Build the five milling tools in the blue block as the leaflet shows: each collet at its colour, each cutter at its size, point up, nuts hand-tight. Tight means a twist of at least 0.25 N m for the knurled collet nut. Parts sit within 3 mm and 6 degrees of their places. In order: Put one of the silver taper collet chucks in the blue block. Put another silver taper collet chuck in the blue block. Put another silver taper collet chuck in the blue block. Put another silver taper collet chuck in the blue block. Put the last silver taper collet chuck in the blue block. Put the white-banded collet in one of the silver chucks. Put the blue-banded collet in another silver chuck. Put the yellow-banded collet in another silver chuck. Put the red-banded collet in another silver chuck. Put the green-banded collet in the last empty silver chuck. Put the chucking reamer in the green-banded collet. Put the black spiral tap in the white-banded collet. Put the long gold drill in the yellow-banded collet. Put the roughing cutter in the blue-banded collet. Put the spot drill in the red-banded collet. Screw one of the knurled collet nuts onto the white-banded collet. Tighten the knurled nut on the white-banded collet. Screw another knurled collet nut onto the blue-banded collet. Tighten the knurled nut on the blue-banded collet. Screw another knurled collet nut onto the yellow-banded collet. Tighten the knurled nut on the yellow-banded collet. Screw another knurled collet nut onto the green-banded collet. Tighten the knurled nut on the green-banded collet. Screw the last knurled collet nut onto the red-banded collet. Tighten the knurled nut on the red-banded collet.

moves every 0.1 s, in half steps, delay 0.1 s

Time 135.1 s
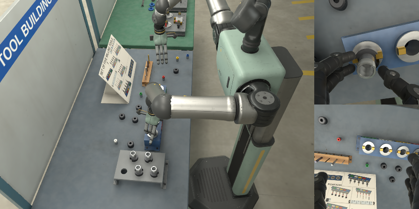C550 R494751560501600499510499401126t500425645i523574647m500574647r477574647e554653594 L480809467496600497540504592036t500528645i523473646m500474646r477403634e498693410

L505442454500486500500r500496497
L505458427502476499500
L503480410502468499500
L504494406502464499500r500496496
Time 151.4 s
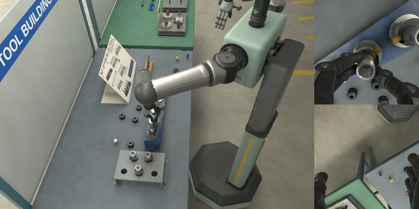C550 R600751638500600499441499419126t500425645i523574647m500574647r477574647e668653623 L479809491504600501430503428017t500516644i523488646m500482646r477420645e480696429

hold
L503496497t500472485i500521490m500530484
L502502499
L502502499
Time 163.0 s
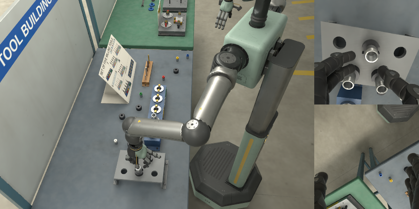C550 R600751637500600499441499419126t500425645i523574647m500574647r477574647e667653623 L463799409501600501400501503036t500528645i523473646m500474646r477402633e524698381

Lr500496496
hold
hold
hold
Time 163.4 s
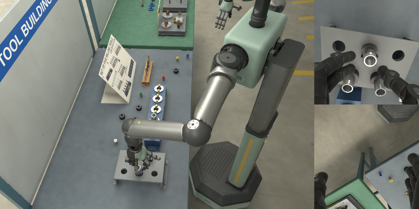C550 R600751638500600499441499419126t500425645i523574647m500574647r477574647e667653623 L463799407500600500400500503036t500528645i523473646m500474646r477402633e525698381

Lr500496496
hold
L502498500
Lr500493494
hold
Lr500496496
L502500500
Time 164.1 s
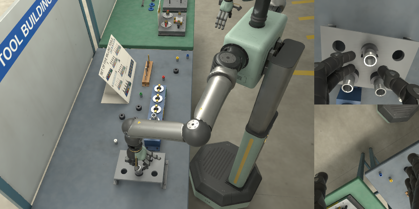C550 R600751637500600499441499419126t500425645i523574647m500574647r477574647e667653623 L463799408500600500400500503036t500528645i523473646m500474646r477398629e525698381

L495512505
L489528510r500496497
L492540506r500496496
L500544502
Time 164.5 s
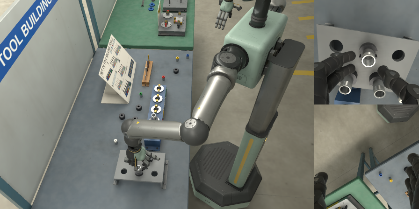C550 R600751637500600499441499419126t500425645i523574647m500574647r477574647e667653623 L462802409500600500400500503036t500528645i523473646m500474646r477401632e522698382

L502536500500500502500r500499499
L502526499
L502512499
L502502500
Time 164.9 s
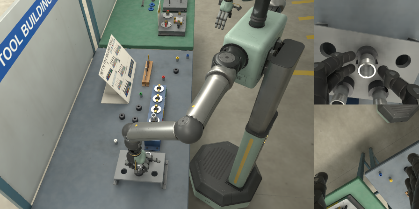C550 R600751637500600499441499419126t500425645i523574647m500574647r477574647e667653623 L461811409500600500400500503036t500528645i523473646m500474646r477397629e518698385

hold
hold
Lt500496500i500503500m500503500
Lt500493500i500506500m500506500
Lt500490500i500509500m500509500
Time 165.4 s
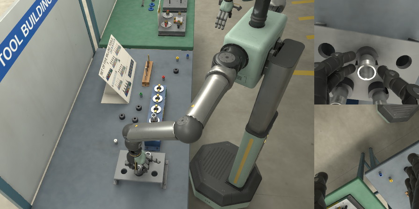C550 R600751637500600499441499419126t500425645i523574647m500574647r477574647e667653623 L461811409500600500400500503034t500526645i523475646m500475646r477397629e518698385

Lt500488500i500511500m500511500
Lt500495500i500511500m500511500
Lt500494498i500502499m500503499r500501501
Lt500483492i500508496m500513494r500505504
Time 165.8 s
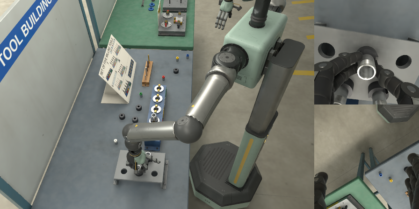C550 R600751637500600499441499419126t500425645i523574647m500574647r477574647e667653623 L461811409500600500400500503021t500520646i523485647m500481648r477397629e518698385

Lt500471484i500516491m500522489r500506505
L502484499t500469482i500519491m500525488r500506505
L504458499t500471484i500518492m500525489r500506505
L504426501m500526488r500506505e528504484
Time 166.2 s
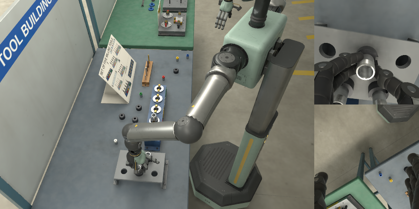C550 R599751637500600499441499419126t500425645i523574647m500574647r477574647e667653623 L461810409500600500400500503017t500516644i523486645m500481646r477403634e518698384

L503398503t500471484i500520491m500528487r500507505
L502394517500494500500r500507504
L503408546500482500500e491482502
L502434577500472500500r500505503
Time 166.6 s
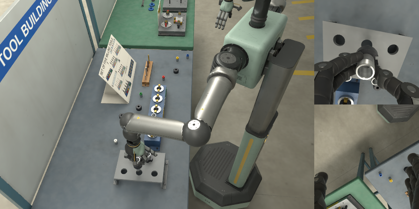C550 R600751637500600499441499419126t500425645i523574647m500574647r477574647e667653623 L462790411500600501400500499017t500516644i523486645m500482646r477412640e525698381

L503462599499466498500r500507504
L504482610499460498500
L506490612500458500500
L507492609502454500500
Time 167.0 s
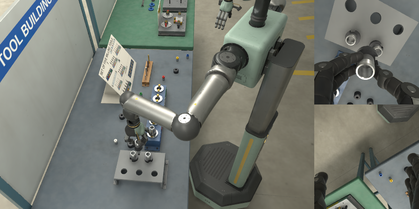C550 R599751638501600499441500419126t500425645i523574647m500574647r477574647e667653623 L461784432500600499404500473017t500516644i523486645m500482646r477418643e516695386

L509492607502452499500r500502501
L511492610502450499500
L511492610500450500500
L513492610500450500500
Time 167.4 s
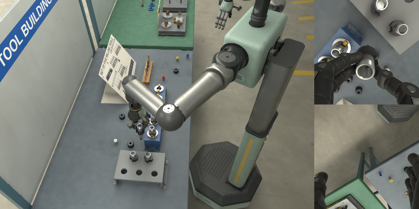C550 R600751637500600499441499419126t500425645i523574647m500574647r477574647e667653623 L463783456500600500420500440017t500516644i523486645m500482646r477420644e503694396

L517494607500450500500
Re498500500 L524494607502450500500e444492577
Re498502500 L530492606502452499500e447478582
L537490604502454499500e452462587
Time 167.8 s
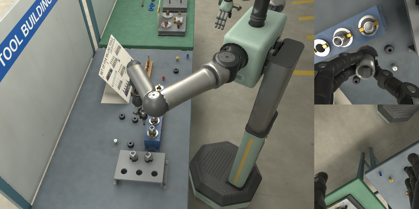C550 R600751638500600499441499419126t500425645i523574647m500574647r477574647e667653623 L467783483500600500451500413017t500516644i523486645m500482646r477420645e487692416

L543490601500456500500e456458596
L549494596500462500500e463472592
L554498591500466500500e470488589
L547504577502474499500e479498579
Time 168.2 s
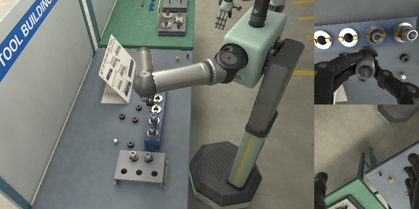C550 R600751638500600499441499419126t500425645i523574647m500574647r477574647e668653623 L475783501500600499475499403017t500516644i523486645m500482646r477420645e480686431

L534514554502486499500e486506565
L520514527500494500500
L508506510
hold
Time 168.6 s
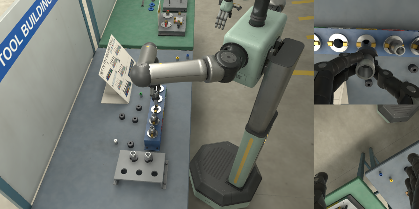C550 R600751638500600499441499419126t500425645i523574647m500574647r477574647e668653623 L481786512500600499485499401017t500516644i523486645m500482646r477420645e476687445

L501494496502500499500t500472485m500529486r500501500
hold
hold
Lr500501500
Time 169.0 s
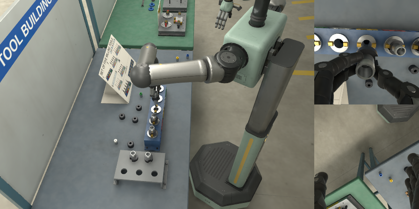C550 R600751638500600499441499419126t500425645i523574647m500574647r477574647e668653623 L481786512500600500485500401016t500516644i523486645m500482646r477421645e476687444

hold
L499496496
hold
hold
hold
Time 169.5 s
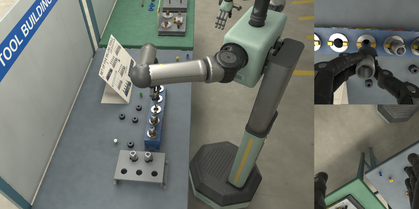C550 R600751638500600499441499419126t500425645i523574647m500574647r477574647e668653623 L481786512500600500485500401016t500516644i523486645m500482646r477422645e476687444

L500522498502506499500
L500548500505510497500
L499564498505508497500
L499568498504506499500
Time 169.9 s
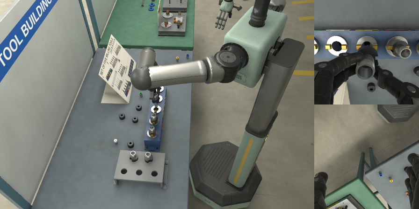C550 R600751638500600499441499419126t500425645i523574647m500574647r477574647e668653623 L481793512502600502480502402016t500516644i523486645m500482646r477422645e476690444

L501566496
L502550499e498524516
L502524499e499512514
L502504499e499500504
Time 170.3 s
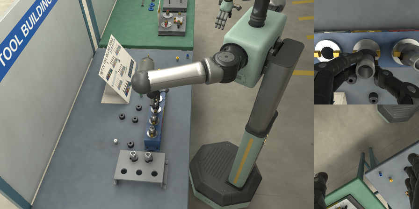C550 R600751638500600499441499419126t500425645i523574647m500574647r477574647e668653623 L481807512502600503478503402016t500516644i523486645m500482646r477422645e476698446

hold
hold
Lt500472486i500519492m500530485
L502498499
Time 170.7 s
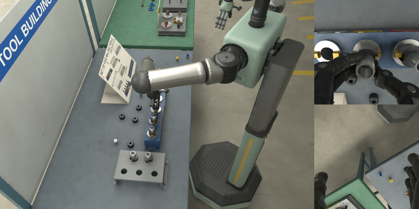C550 R600751638500600499441499419126t500425645i523574647m500574647r477574647e668653623 L481807512502600503479504402016t500516644i523486645m500482646r477422645e476697446

L502500499
L502502499
L500506498
L500508498
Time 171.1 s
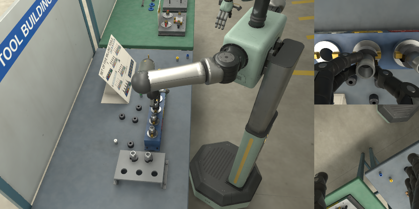C550 R600751638500600499441499419126t500425645i523574647m500574647r477574647e668653623 L481808512502600503479504402016t500516644i523486645m500482646r477422645e476698446

L500506498
L502506499
L502506499
L502502499
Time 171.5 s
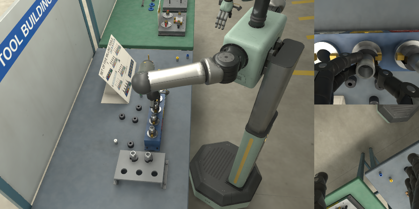C550 R600751638500600499441499419126t500425645i523574647m500574647r477574647e668653623 L481811512502600503479504402017t500516644i523486645m500482646r477422645e476699447

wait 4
L503498497
hold
hold
L503500497t500479490i500515494m500524489
Lt500492497i500505498m500508497
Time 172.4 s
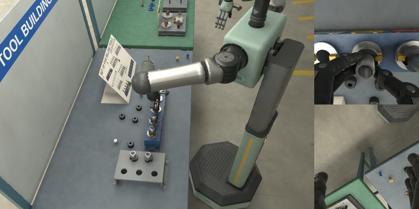C550 R600751638500600499441499419126t500425645i523574647m500574647r477574647e668653623 L481811512502600503479504402017t500516644i523486645m500481646r477422645e476700447

Lt500501500i500499500m500500501
Lm500499500
Lt500501500
Li500499500m500500499
Lt500502500i500498500m500498500
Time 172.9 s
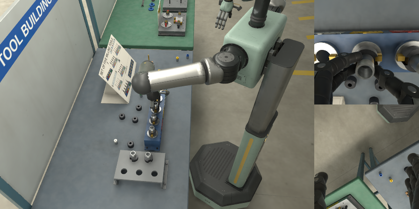C550 R600751638500600499441499419126t500425645i523574647m500574647r477574647e668653623 L481811512502600503479504402022t500518644i523484646m500479647r477422645e476700447

Lt500508500i500492500m500494499r500492496
Lt500511500i500489500m500493499r500486493
Lt500508500i500492500r500482490
Lm500499500r500484490
Li500499501r500489492
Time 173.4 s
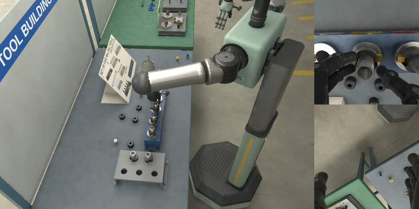C550 R600751638500600499441499419126t500425645i523574647m500574647r477574647e668653623 L481811512502600503479504402036t500527645i523475646m500472646r477410639e476700447

L500494498m500502501
L500470498r500496496
L499446494
L487442468
